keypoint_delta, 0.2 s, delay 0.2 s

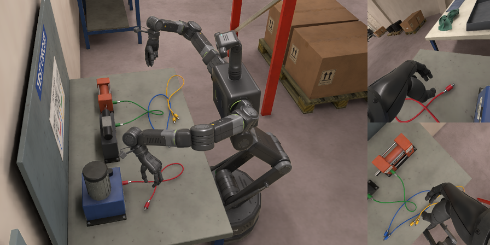R -174 1152 1766, 12 73 -68, -34 67 66, 32, tips 15 23 124, 24 70 126, 6 70 126, -10 41 66, -21 39 59. L -133 1282 1019, -7 98 -18, -89 3 46, 28, tips 15 -26 124, 24 -68 125, 6 -68 124, -10 -40 66, -21 -39 59. Base. Camera 2264, 1 67 74, 100 -1 0

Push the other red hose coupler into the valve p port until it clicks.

R500500500499503503502497497t500499500i499500500m499500500r500500500l500500500 L490523495498500491511499499t499502501i500498501m501498501r500500500l500499500 B500500500
